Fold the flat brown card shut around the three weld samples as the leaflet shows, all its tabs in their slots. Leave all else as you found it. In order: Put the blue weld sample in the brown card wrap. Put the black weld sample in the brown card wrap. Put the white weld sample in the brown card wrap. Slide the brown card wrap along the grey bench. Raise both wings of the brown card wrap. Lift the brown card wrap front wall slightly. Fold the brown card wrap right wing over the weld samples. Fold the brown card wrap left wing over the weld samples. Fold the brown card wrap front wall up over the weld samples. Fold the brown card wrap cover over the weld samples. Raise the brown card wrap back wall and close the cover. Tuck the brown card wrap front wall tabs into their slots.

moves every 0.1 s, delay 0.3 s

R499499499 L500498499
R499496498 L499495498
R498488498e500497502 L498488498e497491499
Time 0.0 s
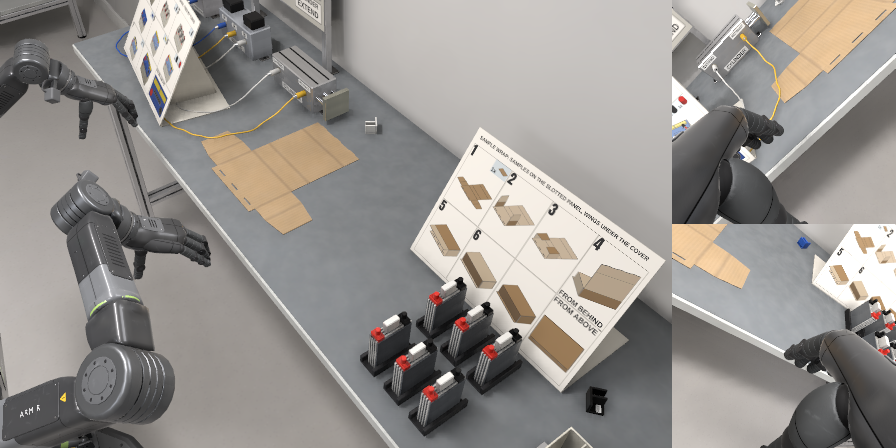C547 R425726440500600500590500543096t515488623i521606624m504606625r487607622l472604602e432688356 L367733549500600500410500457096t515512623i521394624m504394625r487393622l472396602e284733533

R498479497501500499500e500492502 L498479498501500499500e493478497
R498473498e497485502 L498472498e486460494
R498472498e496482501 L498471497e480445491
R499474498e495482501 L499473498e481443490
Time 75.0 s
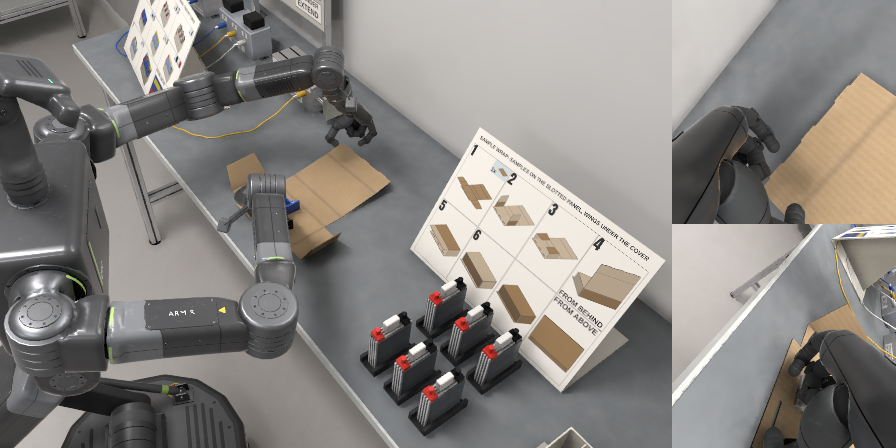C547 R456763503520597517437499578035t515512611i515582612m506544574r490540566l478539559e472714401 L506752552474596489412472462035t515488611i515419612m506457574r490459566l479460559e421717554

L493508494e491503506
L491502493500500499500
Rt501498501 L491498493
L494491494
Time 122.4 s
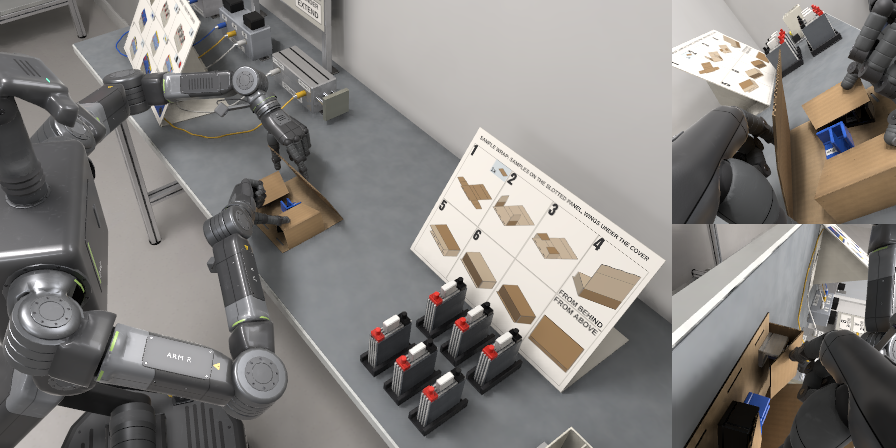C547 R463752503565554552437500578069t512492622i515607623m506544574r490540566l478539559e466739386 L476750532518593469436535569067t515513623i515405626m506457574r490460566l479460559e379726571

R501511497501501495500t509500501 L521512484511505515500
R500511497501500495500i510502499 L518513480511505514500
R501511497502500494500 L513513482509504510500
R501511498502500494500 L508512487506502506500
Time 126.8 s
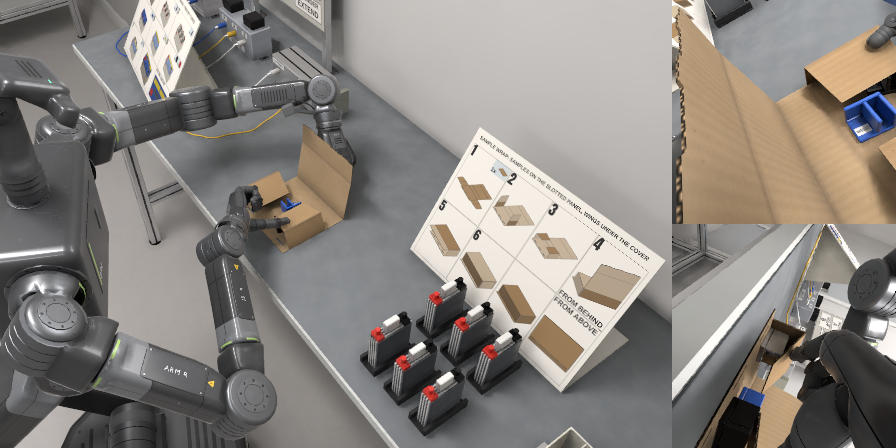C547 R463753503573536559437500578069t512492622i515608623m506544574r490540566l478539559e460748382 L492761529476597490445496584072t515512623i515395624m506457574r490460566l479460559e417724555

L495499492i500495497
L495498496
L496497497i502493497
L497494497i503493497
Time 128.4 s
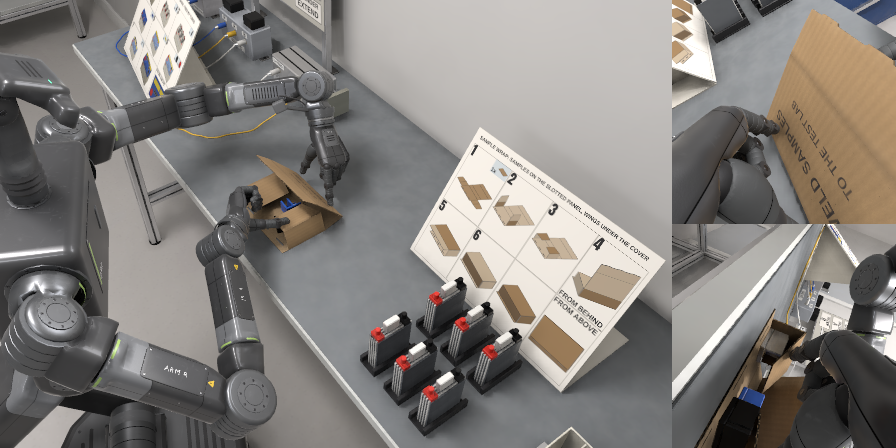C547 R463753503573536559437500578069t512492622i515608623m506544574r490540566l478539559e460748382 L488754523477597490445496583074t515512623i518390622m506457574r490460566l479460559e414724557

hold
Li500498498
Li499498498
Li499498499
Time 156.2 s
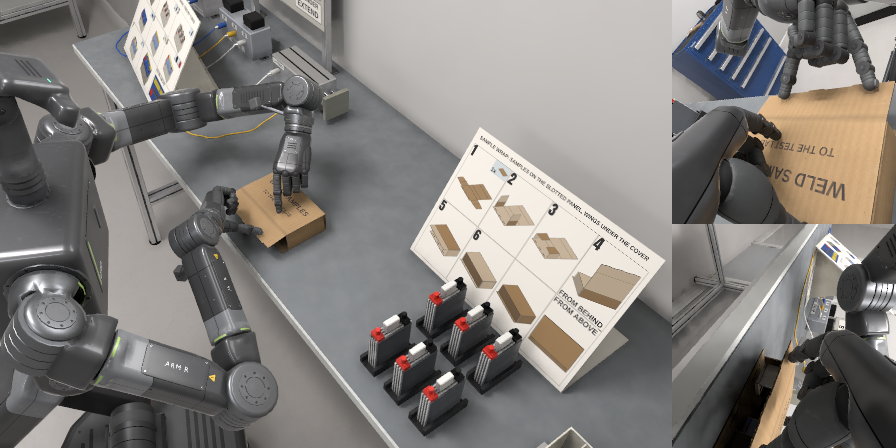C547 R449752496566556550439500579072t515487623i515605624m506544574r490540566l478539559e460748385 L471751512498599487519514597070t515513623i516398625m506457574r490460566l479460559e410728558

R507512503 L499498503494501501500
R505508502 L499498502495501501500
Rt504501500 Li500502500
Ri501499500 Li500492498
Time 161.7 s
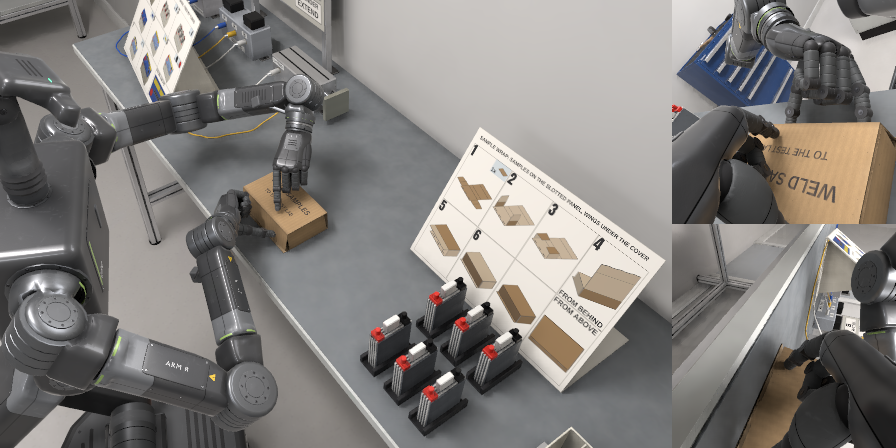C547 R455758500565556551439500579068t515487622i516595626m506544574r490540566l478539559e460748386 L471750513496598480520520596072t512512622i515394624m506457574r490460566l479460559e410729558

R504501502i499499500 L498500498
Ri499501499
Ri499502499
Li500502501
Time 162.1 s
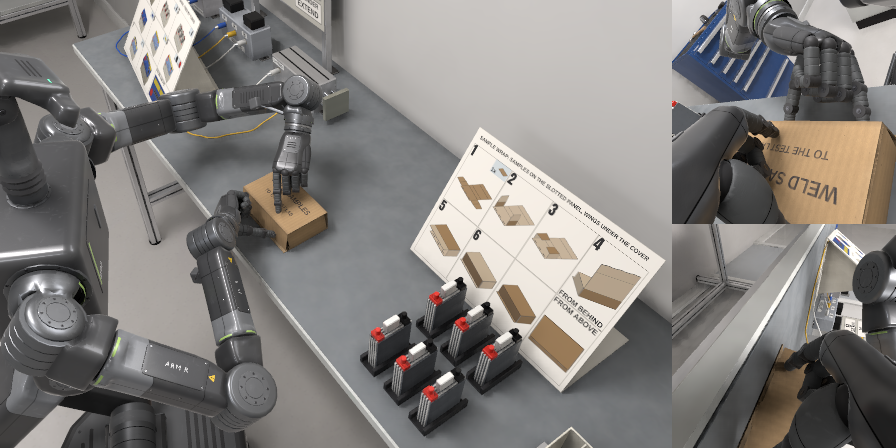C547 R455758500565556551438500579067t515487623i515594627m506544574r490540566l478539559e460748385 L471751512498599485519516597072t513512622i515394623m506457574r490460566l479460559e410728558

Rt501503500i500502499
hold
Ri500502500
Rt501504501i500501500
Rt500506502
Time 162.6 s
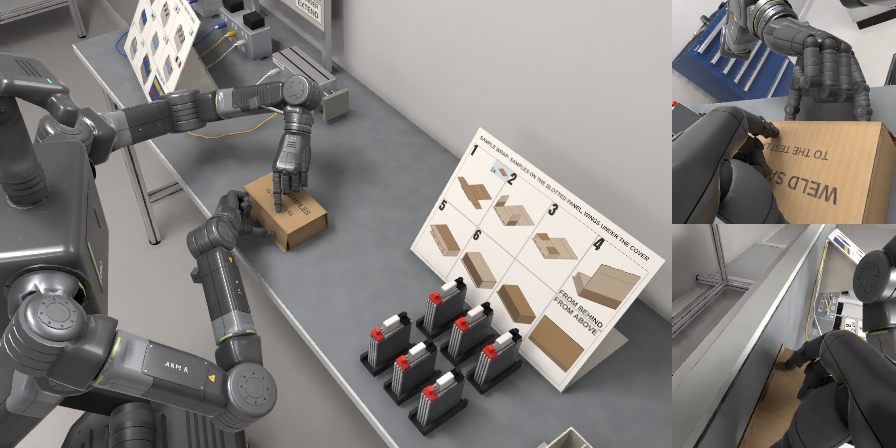C547 R455758500565556551439500579067t515487622i515595626m506544574r490540566l478539559e460748386 L471751513498599484519516597072t513512622i515394624m506457574r490460566l479460559e410728558

Rt500505501
Rt500504500
Ri500500501
Rt499503501i500499501
Rt498503501
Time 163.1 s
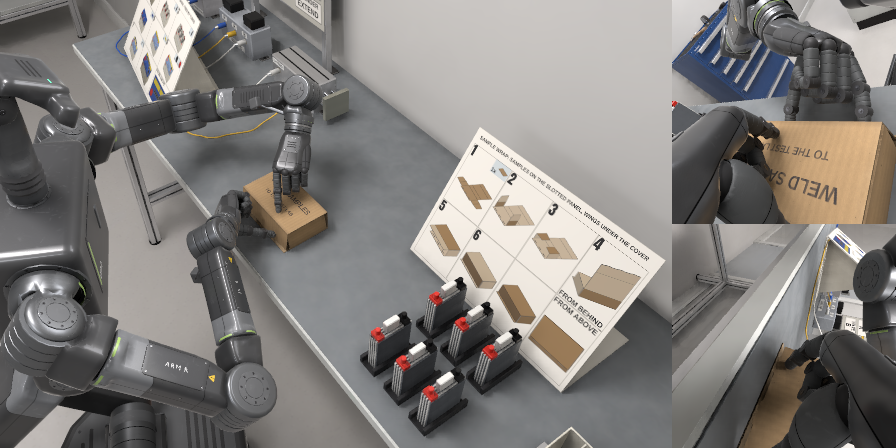C547 R455758500566556551439500579065t517489623i515596626m506544574r490540566l478539559e460748386 L471750513498599484519516597072t513512622i515394624m506457574r490460566l479460559e410728558

hold
Rt497503501i499501500
Rt497502500i500502499
hold
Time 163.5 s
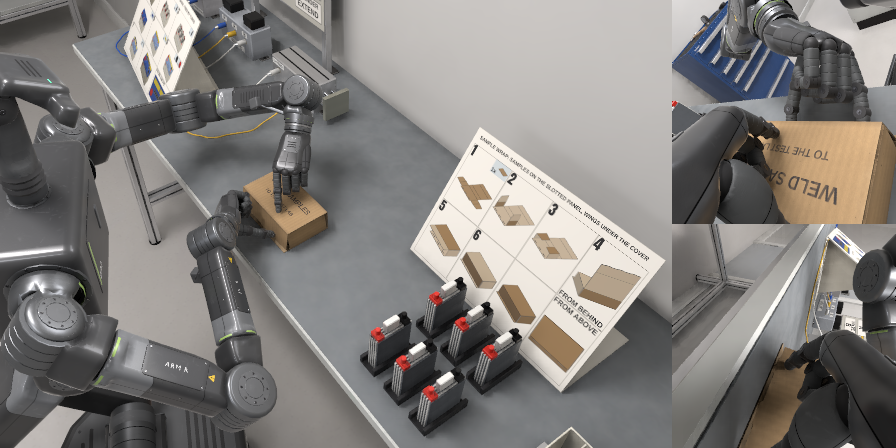C547 R455758500565556551439500579064t517490623i515595627m506544574r490540566l478539559e460748386 L471750513498599484519516597072t513512622i515394624m506457574r490460566l479460559e410728558

Rt497502500i500503499
Rt497503501i500506498
Ri500508497 L498501497
Ri499510496
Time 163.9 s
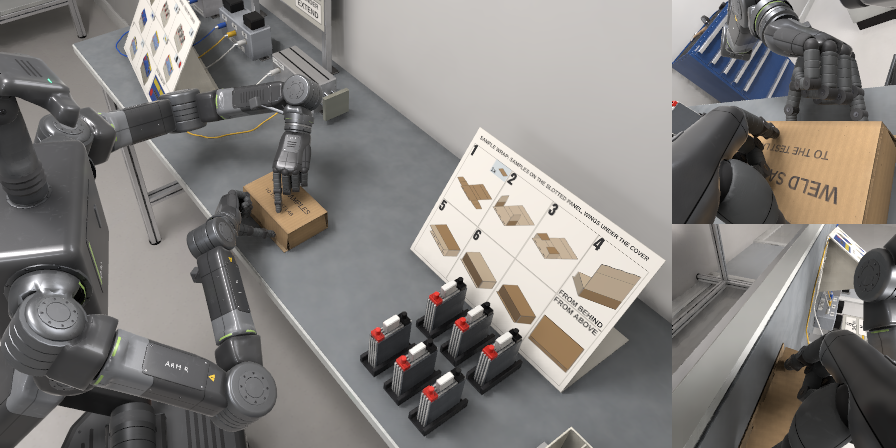C547 R455758500566556550439500579065t516490623i515596627m506544574r490540566l478539559e460748386 L471750513498599484519516597072t513512622i515394624m506457574r490460566l479460559e410728558

Rt496502500i499511496
Ri499511496 Li500502501
Ri499510496
Ri500509496
hold
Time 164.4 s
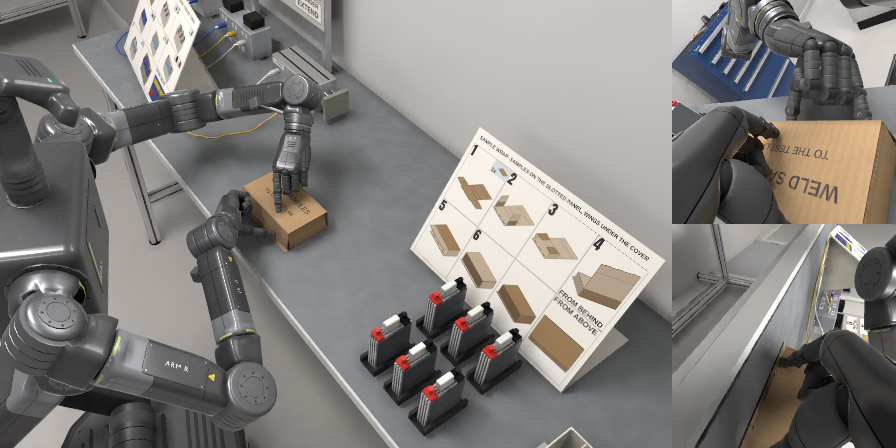C547 R455759501566556550440500580068t516490623i515602625m506544574r490540566l478539559e460749386 L471751513498599484519516597072t514512622i515394624m506457574r490460566l479460559e410728558

Ri499507497
hold
hold
Ri499503499
hold
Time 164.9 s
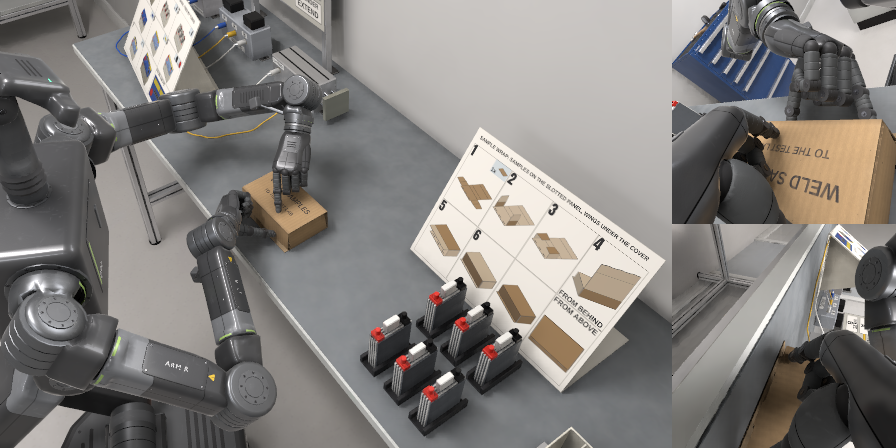C547 R455759500566556550440500580070t516490623i515608623m506544574r490540566l478539559e460749386 L471751513498599484519516597072t515512622i515394624m506457574r490460566l479460559e410729558

Ri499500500
hold
Ri500498501
Ri500497501
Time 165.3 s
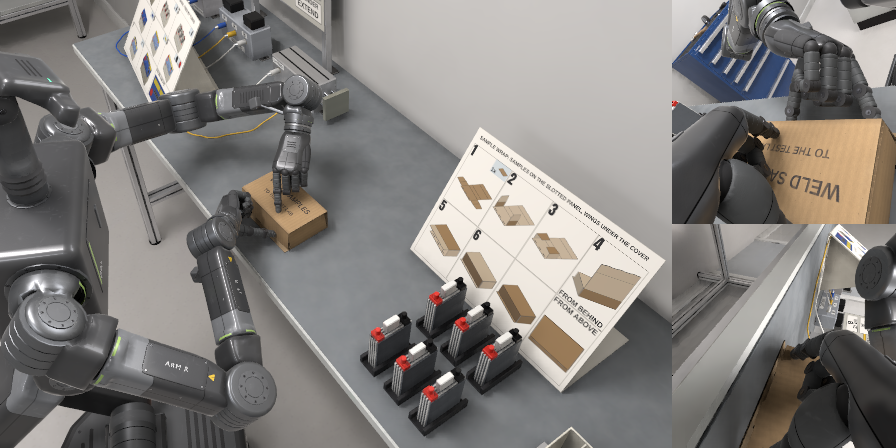C547 R455759500566556550440500580071t516490623i515610622m506544574r490540566l478539559e460749386 L471751513498599484519516597072t516512622i515394624m506457574r490460566l479460559e410729558

Ri500497501
Ri500496501
hold
Ri500495502
Ri499495502
Ri499494502 Li500503501
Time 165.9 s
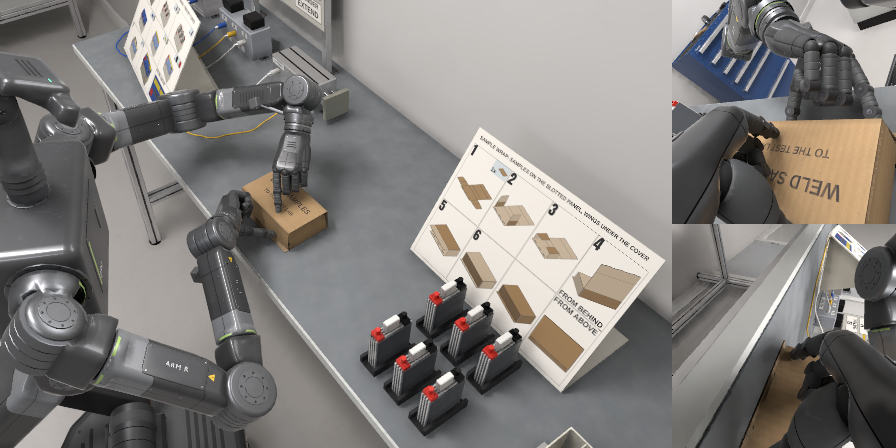C547 R455759501566556550440500580071t516490623i515609622m506544574r490540566l478539559e460749386 L471751513498599484519516597072t515512622i515394624m506457574r490460566l479460559e410729558

Ri499494502
Ri499493502
Ri499492502
Ri500491502
Ri500491502
Ri500491503
Ri499490503
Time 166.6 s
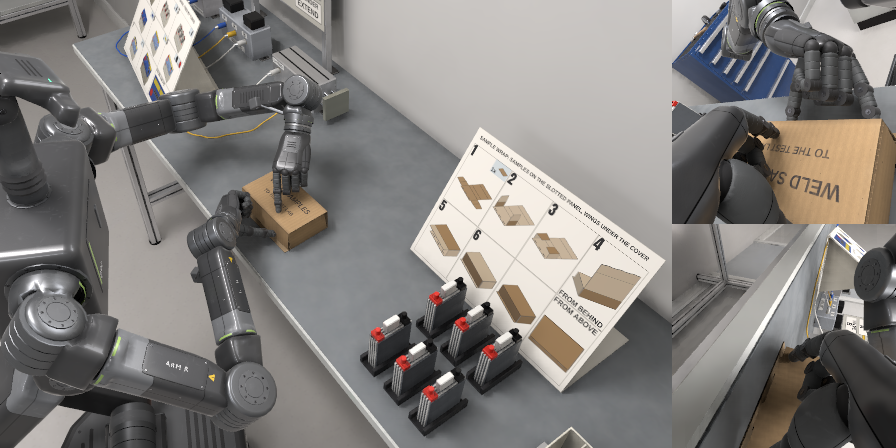C547 R455759501566556551439500579069t515490623i516605624m506544574r490540566l478539559e460748386 L471751513498599484519516597072t515512622i515394624m506457574r490460566l479460559e410729558

Ri499489503
R503499500i499489502
hold
Li501504501
hold
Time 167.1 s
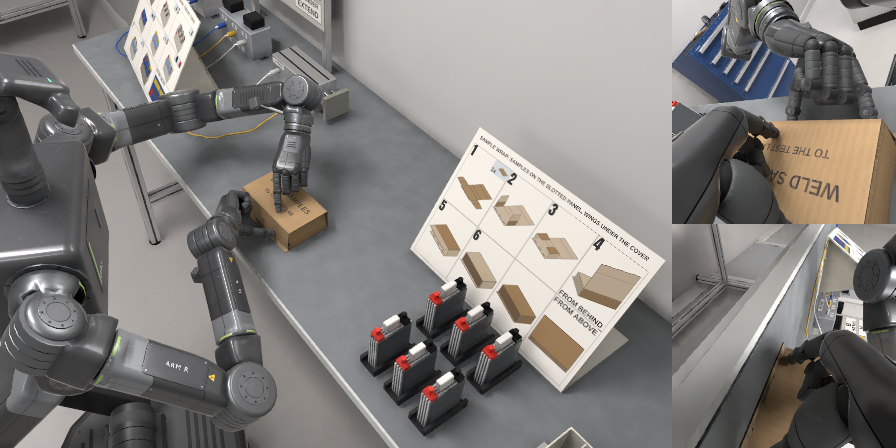C547 R455759501565556551439500579067t515490623i516602625m506544574r490540566l478539559e460748386 L471751512498599484519516597072t515512622i515394624m506457574r490460566l479460559e410729558

Ri499492502
Rt499502500 Li501505501
Rt500501500 Li501507502
Rt501500500 Li500507502
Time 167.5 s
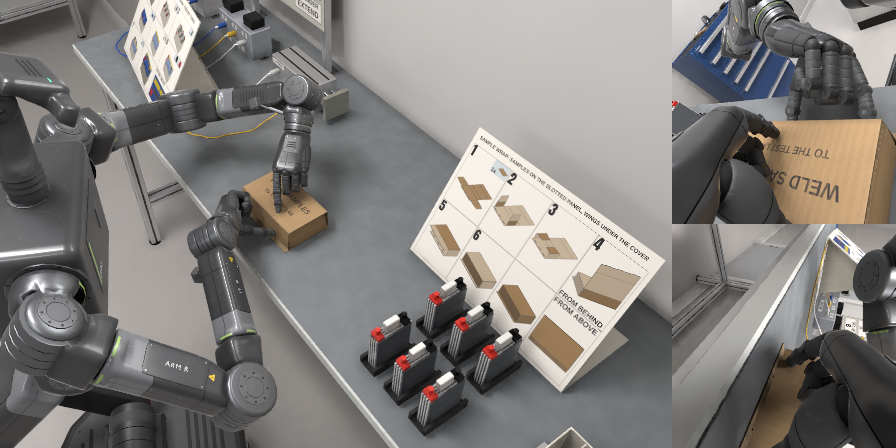C547 R455759501565556551439500579064t514491623i516598626m506544574r490540566l478539559e460748386 L471751512498599484519516597072t515512622i515394623m506457574r490460566l479460559e410729558

Rt501500500i499496500 Li500509503
Rt501501500 Li500510503
Rt501498500i499498500 Li500511503
Rt500496500i498498500 Li500511503
Li500511503
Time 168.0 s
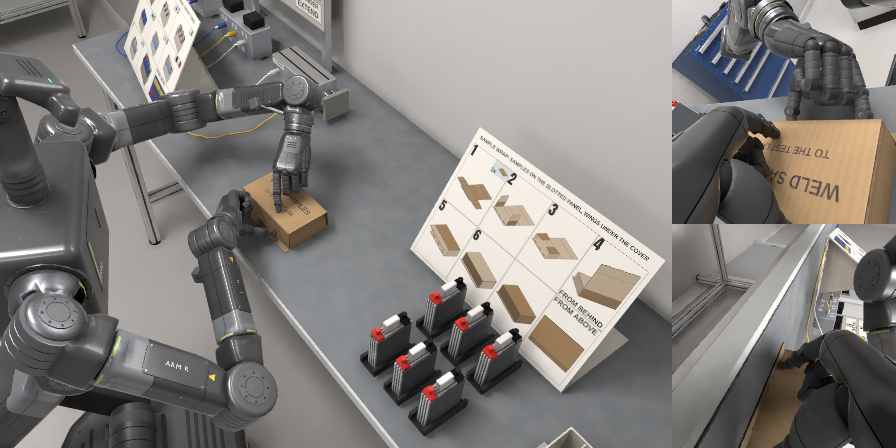C547 R455759501565556551439500579063t515492623i516597626m506544574r490540566l478539559e460748386 L471751512498599484519516597071t515512622i516396624m506457574r490460566l479460559e410729558

Li500511503
Li500511502
Ri499497501
Ri499496501 Li500509502
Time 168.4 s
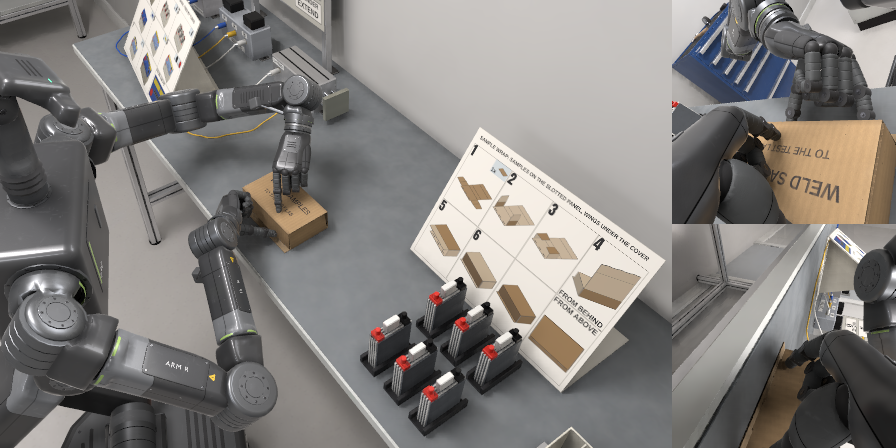C547 R455759501565556551438500579068t515488623i515597626m506544574r490540566l478539559e460748386 L471750512498599483519517597070t515512622i515398625m506457574r490460566l479460559e410729558

hold
Li500509502
Ri499497500
Ri499498500
Li501510502
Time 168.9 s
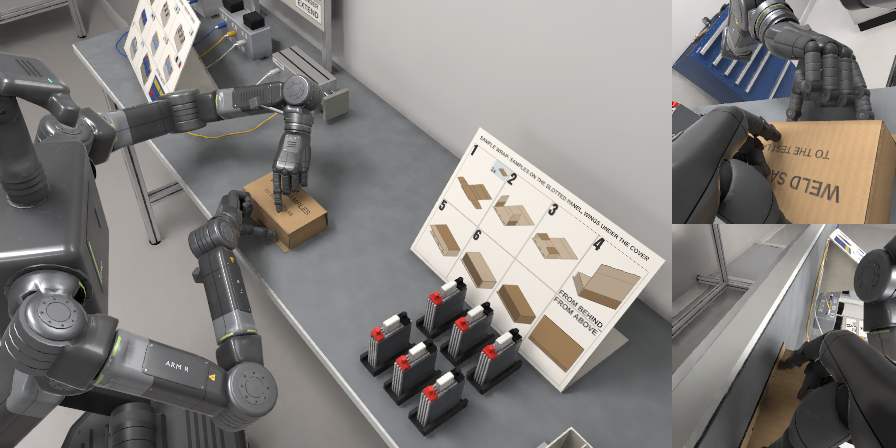C547 R455759501565556551438500579067t515488623i515597626m506544574r490540566l478539559e460748386 L471750512498599483519517597070t515512622i515399625m506457574r490460566l479460559e410729558

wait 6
Ri498497501
hold
hold
hold
Ri499499500
Ri499500499
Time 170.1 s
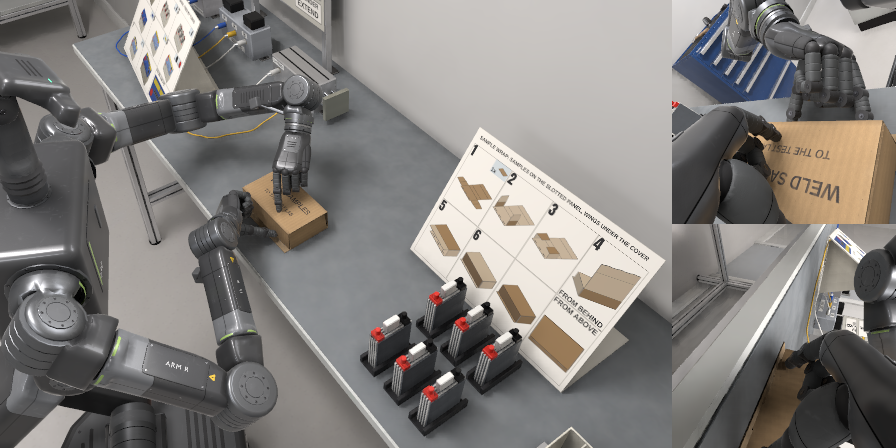C547 R455759501565556551438500579067t515488623i515597626m506544574r490540566l478539559e460748386 L471750512498599483519517597070t515512622i515399625m506457574r490460566l479460559e410729558

Ri498501499
Ri498502499
hold
hold
Ri499500500
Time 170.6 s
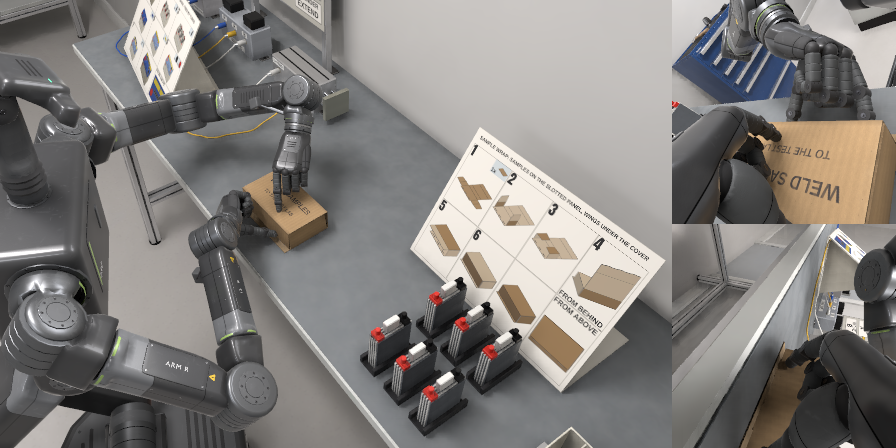C547 R456759500565556551439500579068t515488623i515599626m506544574r490540566l478539559e460748386 L471750512497599483519517597070t515512622i516399625m506457574r490460566l479460559e410729558

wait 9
Ri499501499 Li500510502
hold
hold
Ri499500500
Ri499499500
Ri499498501
Ri499497501
hold
Ri499497500
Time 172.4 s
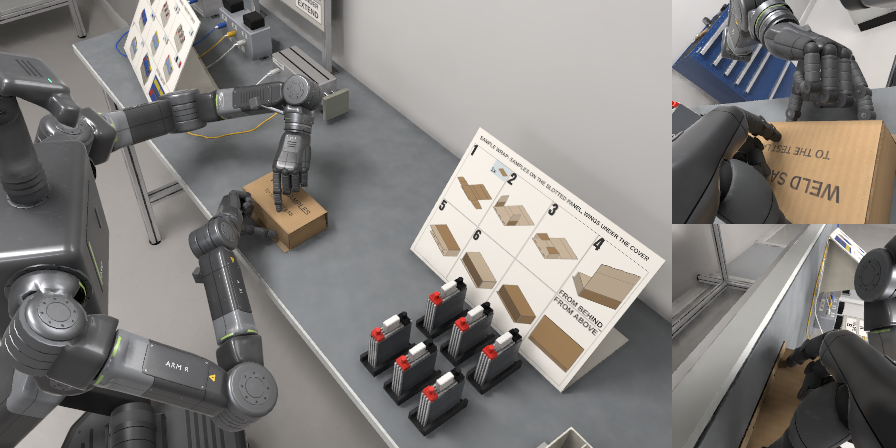C547 R456759501565556551439500579068t515488623i516599625m506544574r490540566l478539559e460748386 L471750512497599483519517597070t515512622i515399625m506457574r490460566l479460559e410729558

hold
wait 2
Ri498497501
Ri498496501
Ri499495501
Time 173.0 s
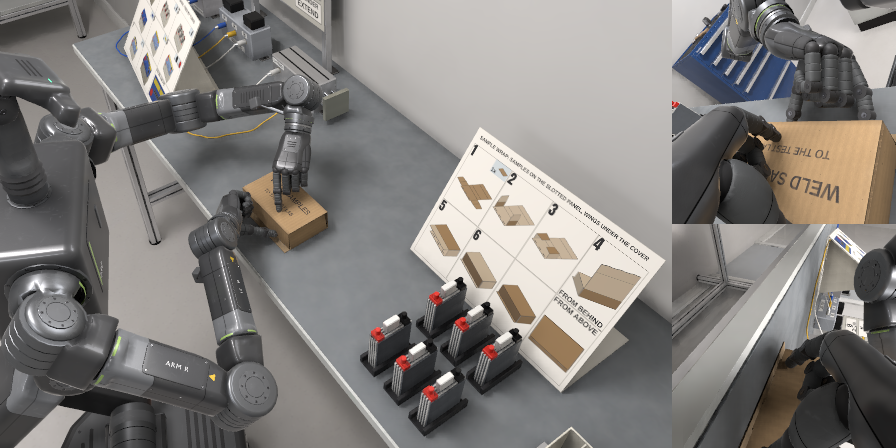C547 R455759501565556551439500579068t515488623i516598625m506544574r490540566l478539559e460748386 L471750512497599483519517597070t515512622i515399625m506457574r490460566l479460559e410729558

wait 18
Li501509502
hold
hold
hold
Ri498495501
hold
hold
hold
Ri499496500
hold
Ri499497500
hold
Ri499496501
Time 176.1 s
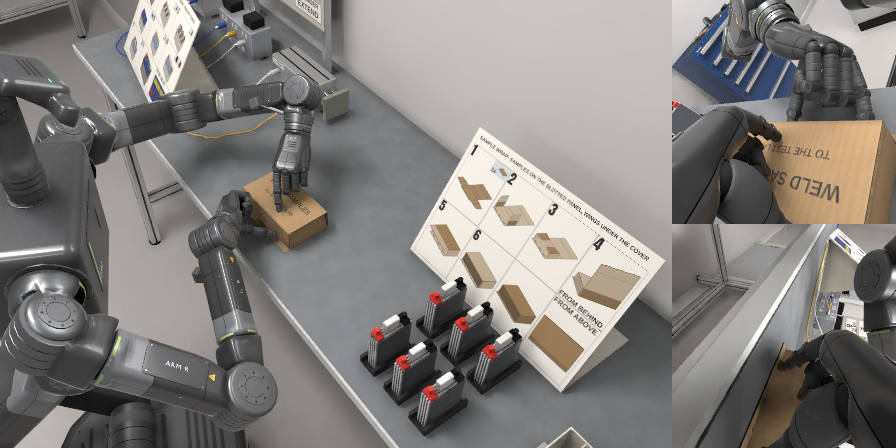C547 R455759501565556551438500579067t515488623i515597626m506544574r490540566l478539559e460748386 L471750512498599483519517597070t515512622i516399625m506457574r490460566l479460559e410729558

hold
Ri499495501
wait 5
R500498499 L499502499
R500499498 L500502500
R499499498 Li500510502
R498499498
R498499498 L499501499
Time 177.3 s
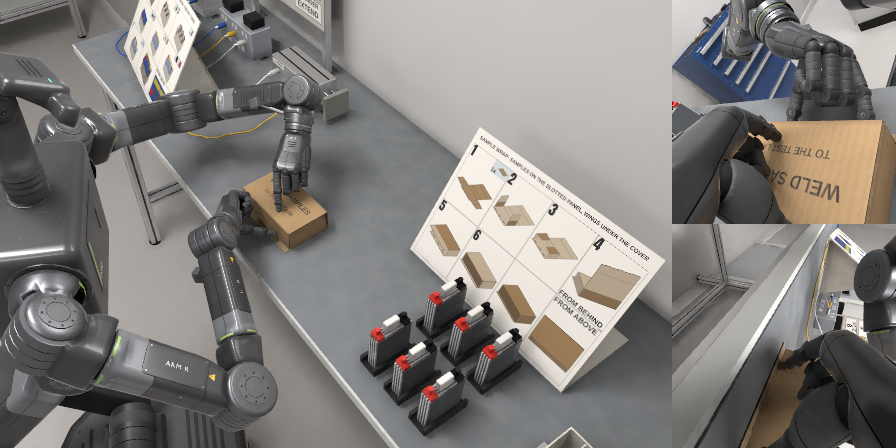C547 R455759501565556551439500579067t515488623i515596626m506544574r490540566l478539559e460748386 L471750512497599483519517597070t515512622i516399625m506457574r490460566l479460559e410729558

Ri500499500
L499501499503499500500
R499500499 L499502499504499500500
Ri500500501 L499502499504499500500
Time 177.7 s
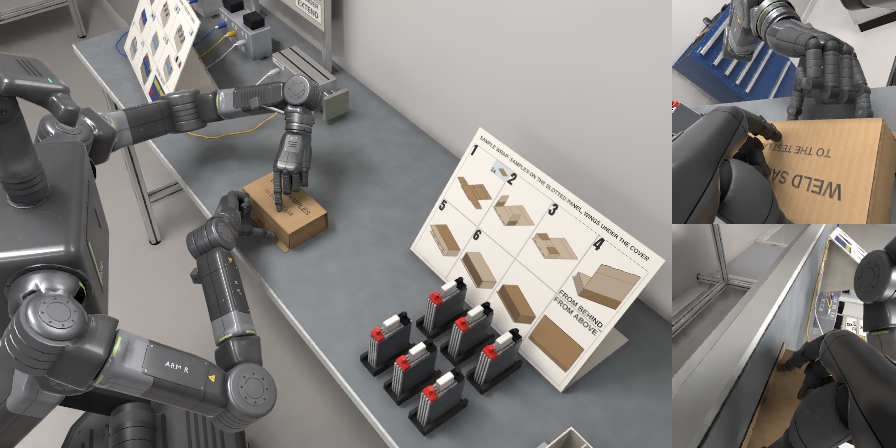C547 R455759500566556550439500579066t515488623i515594626m506544574r490540566l478539559e460749385 L471750512497599483519517597069t516511622i516399625m506457574r490460566l479460559e410729558

L499502499504499500500
Li499509502
Ri500502499 L499503498
Ri500504498
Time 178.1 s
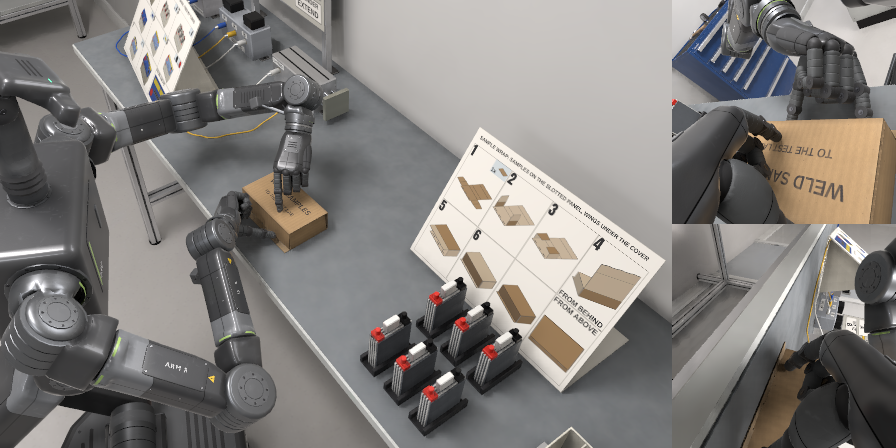C547 R455759500566556550439500579066t515488623i515595627m506544574r490540566l478539559e460749385 L472750513497599486519515597068t516511622i516399625m506457574r490460566l479460559e410728558

Ri500506498
Ri500509497
Ri500511496
R500499499i500512496
hold
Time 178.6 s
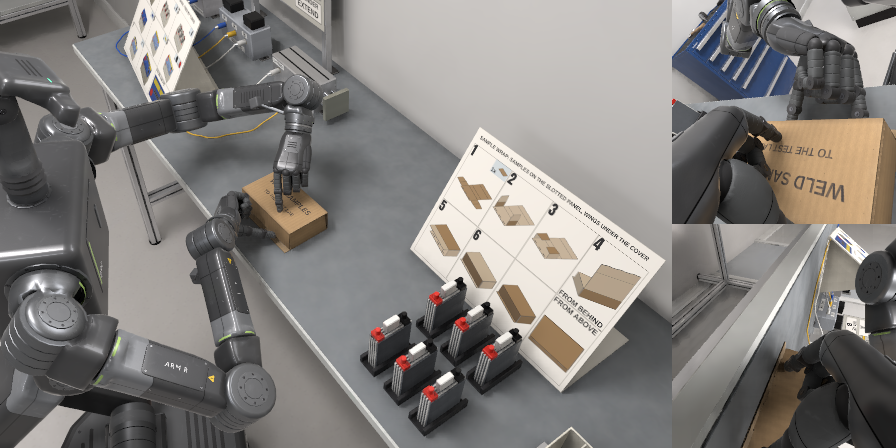C547 R455759500566556550439500579066t515488623i515595627m506544574r490540566l478539559e459749385 L472750513497599486519514597068t516511622i516400625m506457574r490460566l479460559e410728558

Ri500506498
hold
Ri500503499
hold
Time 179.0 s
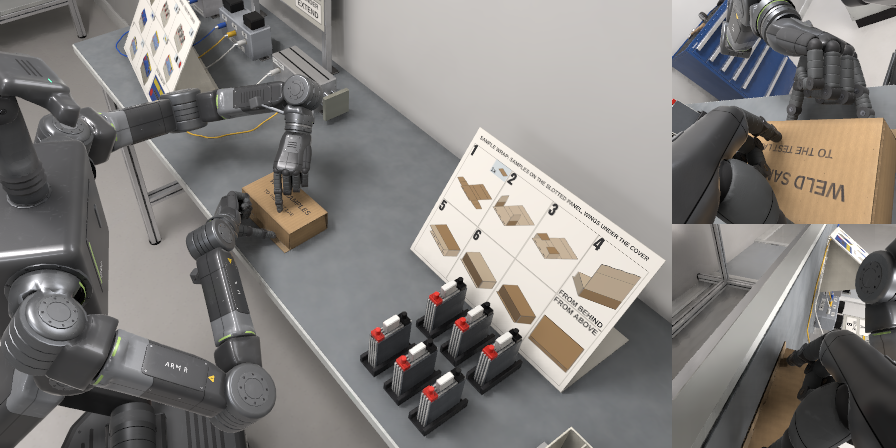C547 R455759500566556550439500579070t515488623i515603625m506544574r490540566l478539559e459749385 L472750513497599486519514597068t516511622i516400625m506457574r490460566l479460559e410728558

hold
hold
hold
hold
hold
hold
Li499509502
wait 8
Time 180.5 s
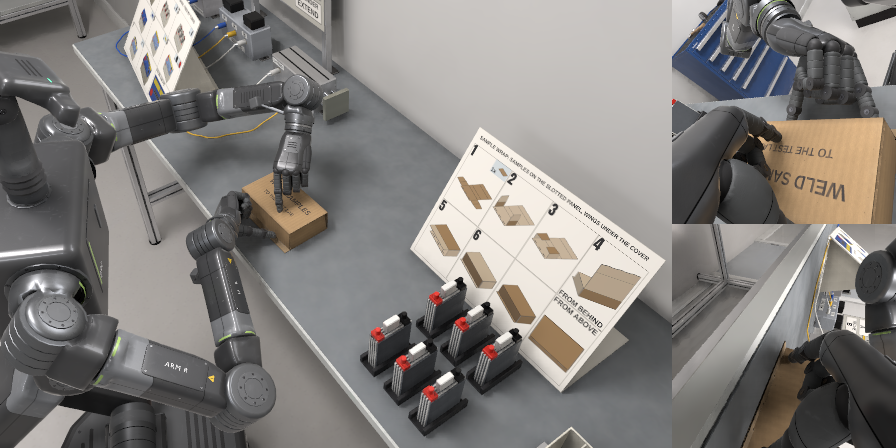C547 R455759500566556550439500579071t515488623i515605624m506544574r490540566l478539559e459749385 L471750512497599486519514597068t517511622i515399625m506457574r490460566l479460559e410728558

Li498508501
hold
Li499508501
L500503499
Li499509502
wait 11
Li500509502
hold
hold
hold
hold
hold
hold
hold
hold
hold
Li499509502
hold
hold
hold
hold
hold
R500499499500499500500 L499502499501500500500
R500499499500498500500 L498502499500500500500
R500499498500498500500 L499502499499500500500
R499499498500498500500 L499501499
R499499498500498500500 L499501499500499500500
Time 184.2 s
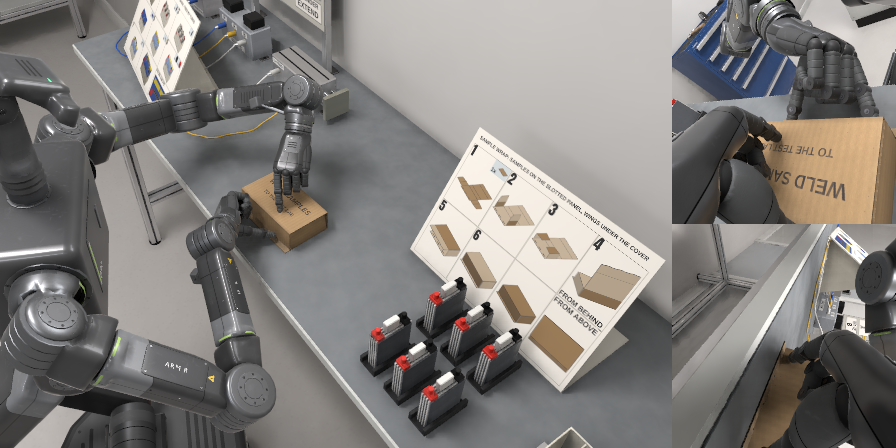C547 R455759500565556551439500579071t515488623i515605624m506544574r490540566l478539559e460748385 L471750512497599485519515597067t517510623i515400625m506457574r490460566l479460559e410728558

R499499498 L499501499500499501500t501498500
Li500506501
L499501499500500500500i500505501
R499499498 L498500499
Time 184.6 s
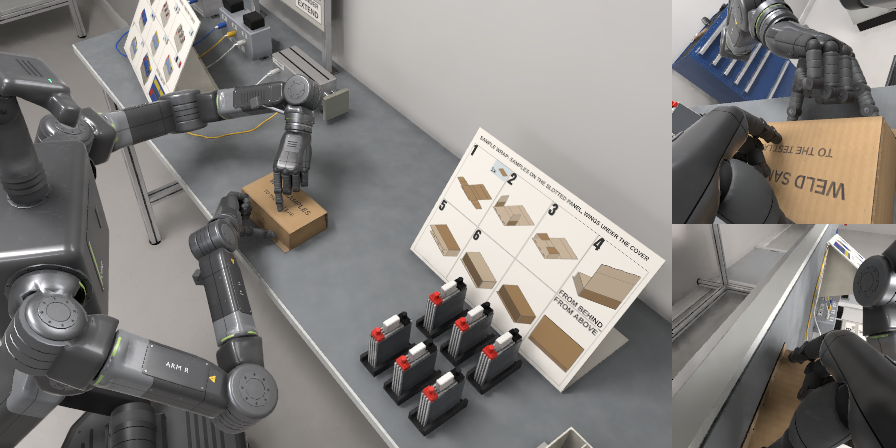C547 R455759500564556553436500577071t515488623i515605624m506544574r490540566l478539559e461747384 L472750512497599483519517597066t517510622i515402626m506457574r490460566l479460559e410729558

R498499498 Lt502498501i501504501
Li501503501
L499500499500500500500i501502500
hold
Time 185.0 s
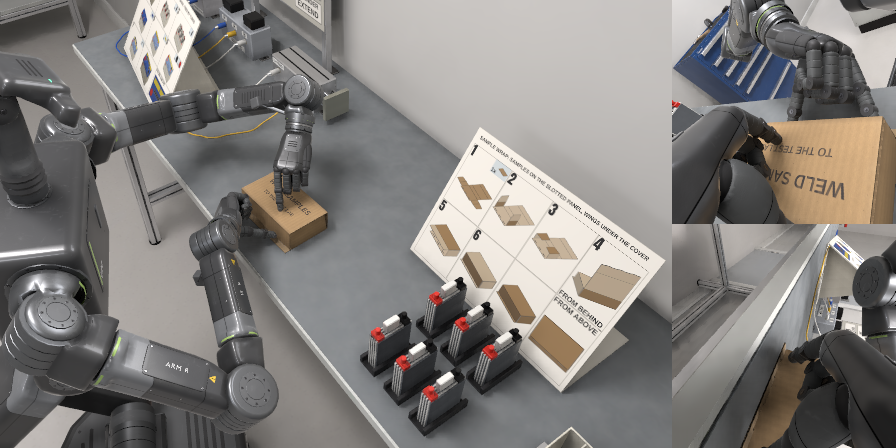C547 R455759500564556553436500577071t515488623i515605624m506544574r490540566l478539559e460747384 L471750513497598482519518596066t517510622i514403626m506457574r490460566l479460559e410729558

Lt501498500i501501500
hold
L499500499t502499500
Lt503499500
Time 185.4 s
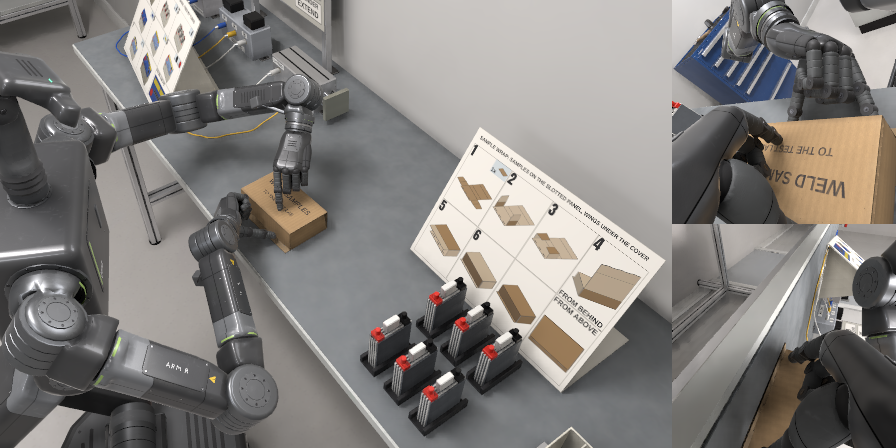C547 R454759500564556553436500577071t515488623i515605624m506544574r490540566l478539559e460747384 L471750513497598482519518596065t518510623i515403626m506457574r490460566l479460559e410729558

Lt502499500
Lt501499500
hold
hold
Li500502500
Lt500499500i500503501
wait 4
